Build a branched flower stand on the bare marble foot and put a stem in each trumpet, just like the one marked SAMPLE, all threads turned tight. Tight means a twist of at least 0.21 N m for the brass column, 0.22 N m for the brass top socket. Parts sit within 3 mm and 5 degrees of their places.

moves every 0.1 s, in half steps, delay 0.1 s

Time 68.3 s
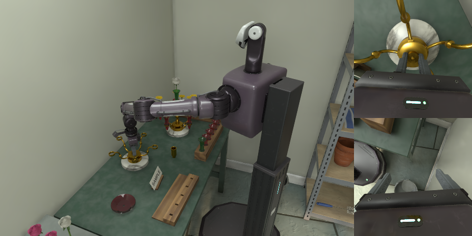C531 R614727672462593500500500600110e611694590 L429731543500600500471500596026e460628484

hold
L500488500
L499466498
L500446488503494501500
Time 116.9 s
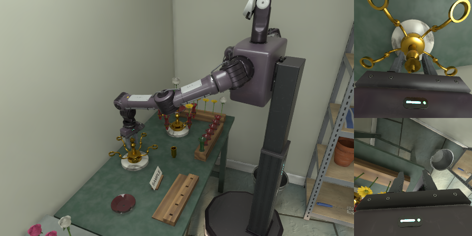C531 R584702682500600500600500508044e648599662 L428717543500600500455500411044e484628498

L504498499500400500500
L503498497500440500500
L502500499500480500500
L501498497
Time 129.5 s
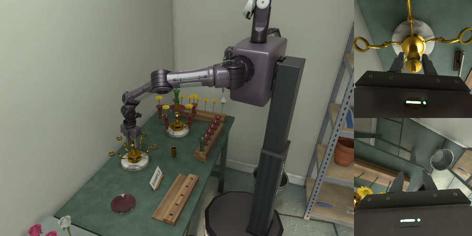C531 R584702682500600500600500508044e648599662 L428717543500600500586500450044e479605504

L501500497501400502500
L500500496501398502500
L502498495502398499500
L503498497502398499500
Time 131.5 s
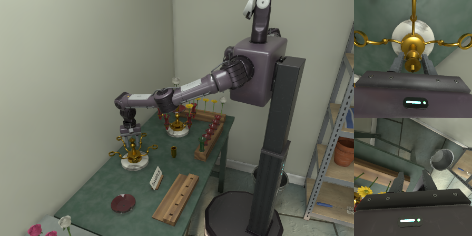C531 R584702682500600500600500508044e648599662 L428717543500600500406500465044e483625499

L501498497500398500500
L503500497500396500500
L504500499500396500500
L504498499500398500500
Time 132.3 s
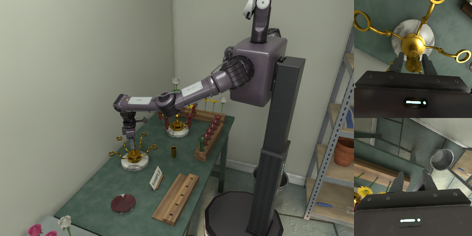C531 R584702682500600500600500508044e648599662 L428717543500600500523500403044e485630499

hold
L501500497500500500494
hold
hold
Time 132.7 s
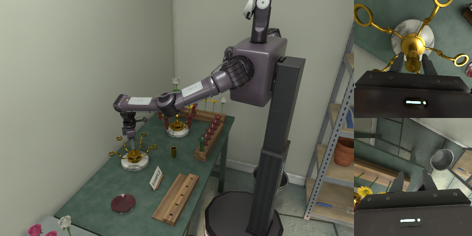C531 R584702682500600500600500508044e648599662 L428717543500600500524500403044e485630499

hold
L504498499501500502494
hold
L503498497500500500494
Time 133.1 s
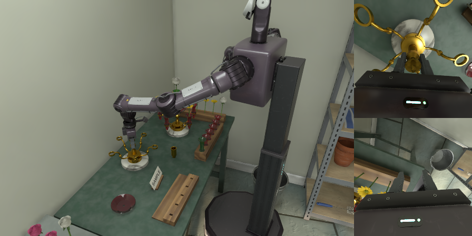C531 R584702682500600500600500508044e648599662 L428717543499600500524500403032e485630498

hold
L503498497500508500500
L503498497499544498500
L504498499499582498500
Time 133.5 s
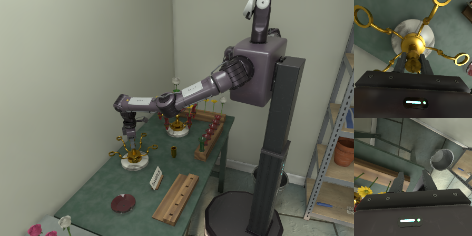C531 R584702682500600500600500508044e648599662 L428717543500600500510500400032e485630498

L503498497500598500500
L503498497500600500500
L503498497500600500500
L501498497500600500500e491480516
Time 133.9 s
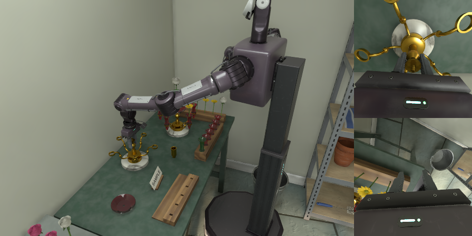C531 R584702682500600500600500508044e648599662 L428717543500600500438500421032e484628498

L501498497500602500500
L501498497498602501500
L501498497498600501500
L501498497498600501500
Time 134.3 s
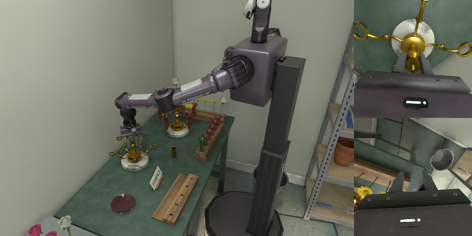C531 R584702682500600500600500508044e647599663 L428717543500600500402500478032e483625498

L501498497498602501500
L501498497498602501500
L501498497498602501500
L501498497498600501500
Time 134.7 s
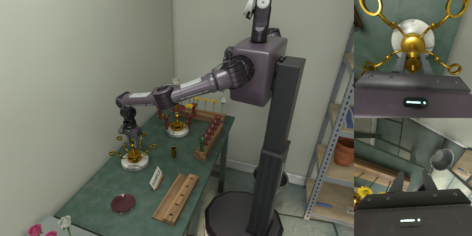C531 R584702682500600500600500508044e647599663 L429717543500600500416500554032e482622499

L501498497498600501500
L501498497498600501500
L501498497500602500500
L501498497500602500500
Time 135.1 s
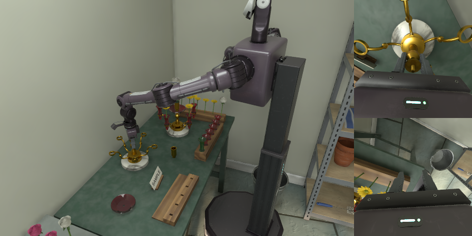C531 R584702682500600500600500508044e647599663 L429717543500600500477500597032e481619499

L501498497500600500500e496478512
L501498497500600500500
L501498497500602500500
L501498497500602500500
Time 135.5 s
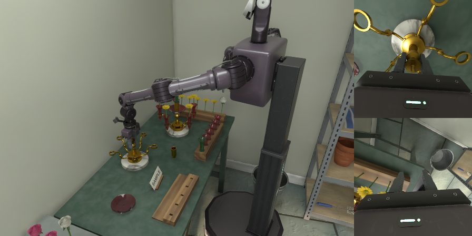C531 R584702682500600500600500508044e648599662 L429717543500600500561500580032e480614501

L501498497500600500500
L501498497500594500500
L501498497500560500500
L501498497500524500500
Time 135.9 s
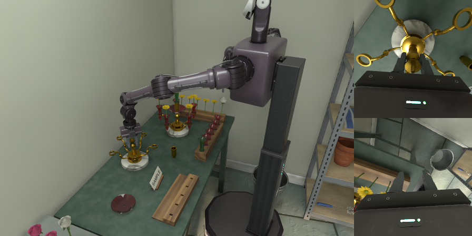C531 R584702683500600500600500508044e648599662 L428717543500600500596500529032e479611502

hold
hold
L502498495500530500500
L502498495500554500500
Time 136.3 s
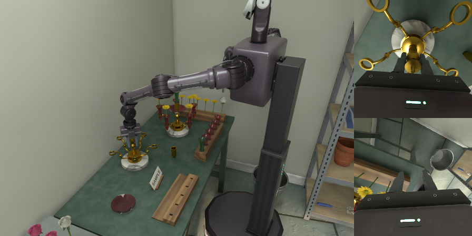C531 R584702682500600500600500508044e648599662 L428717543500600500597500524032e479611502

L501498497500540500500
L501498497500516500500
hold
hold
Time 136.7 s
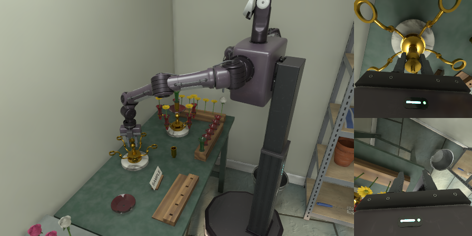C531 R584702682500600500600500508044e648599662 L429717543500600499600500502032e479609502

L501498497500502500512
hold
hold
hold
hold
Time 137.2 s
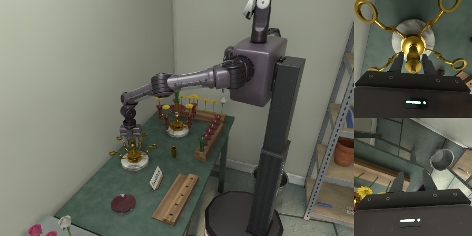C531 R584702682500600500600500508044e648599662 L428717543500600499600500501044e479609503

hold
L503488497
L503466497
L503450497
L501442497
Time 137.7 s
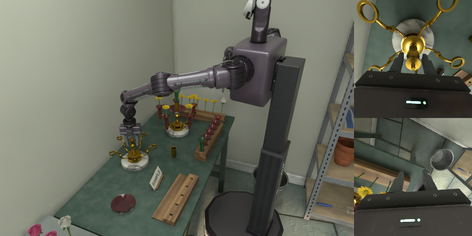C531 R584702682500600500600500508044e648599662 L428713543500600499600500501044e479605500

L505448485501500502473
L510462464498496507500
L515484437498494511500
L518506416497492516500
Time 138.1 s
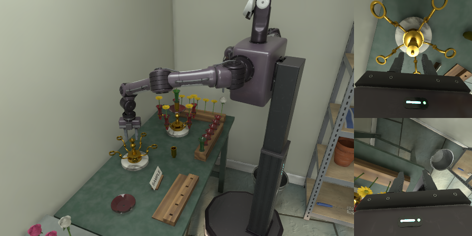C531 R584702683500600500600500508044e648599662 L430703538496600499600504503030e479600487

L520518405496492518500
L521522402496492518500
L520524405497492520500
L521526407497492520500
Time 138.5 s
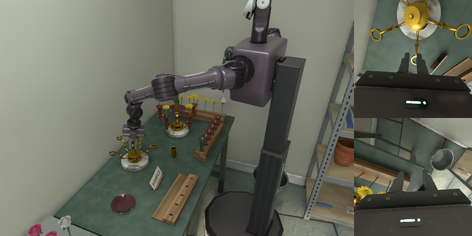C531 R584702682500600500600500508044e648599662 L434707517482598495598518509017e486600467

L522530411496492518500
L520536411498492518500
L519542414498492518500
L519544414498492518500e542518452
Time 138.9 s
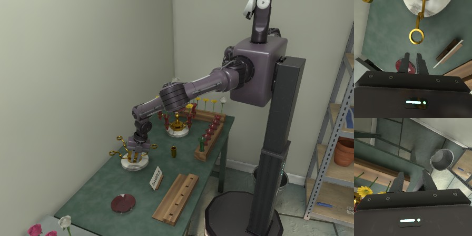C531 R584702682500600500600500508044e647599663 L438715497468595492593533514017e495602453

L519544414498492518500
L521544413499492520500
L517544421501494519500
L516544423500494517500
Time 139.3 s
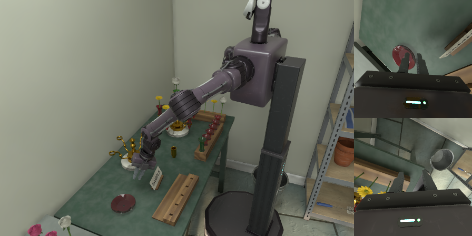C531 R584702682500600500600500508044e647599663 L442725478456589488587545519017e503605445

L509542439499496513500
L500538460499498509500e492520512
L492534478e489524515
L489530487
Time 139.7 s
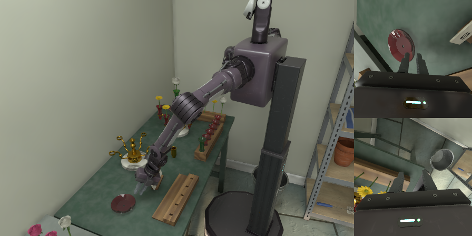C531 R584702682500600500600500508044e647599663 L443734466449585486582553521017e502608447

L490520495501500502500
hold
hold
hold
